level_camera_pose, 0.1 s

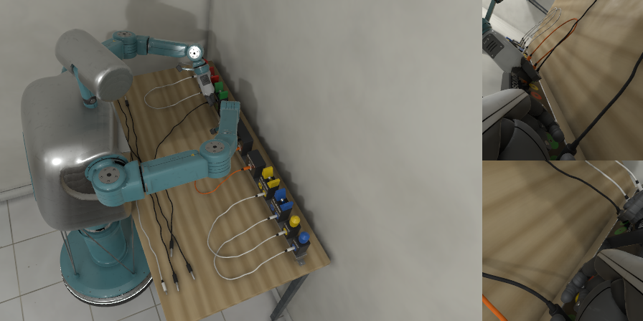R 99 1233 1011, 36 90 -25, -33 37 87, 9, tips 17 30 106, 18 64 108, 7 44 71. L 1 1233 1227, 21 97 9, -41 0 91, 9, tips 18 -30 106, 18 -64 108, 6 -44 71. Base. Camera 1295, 9 80 60, 99 -11 0
R525808503536590475467537587009t500500500i500500500m500500500 L500808557521597509459500591009t500500500i500500500m500500500 B500500500

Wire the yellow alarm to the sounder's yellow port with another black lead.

R521803499535590475472536589013t500497500i500503500m500500503 L495803557520597510453500588013t499503500i499498500m500500503
